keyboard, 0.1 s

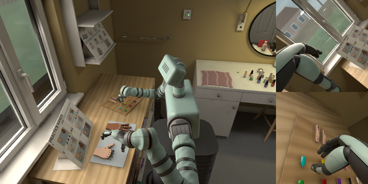R -173 1080 1377, 0 100 -1, -44 1 90, 27, tips 13 20 104, 18 59 105, 4 59 105. L -123 680 589, -37 91 19, 81 42 -42, 81, tips 13 10 103, 18 -89 104, 3 -90 105. Base. Camera 1930, -2 58 82, 100 3 0

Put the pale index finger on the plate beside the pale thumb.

R> a5 f1 w9 e4
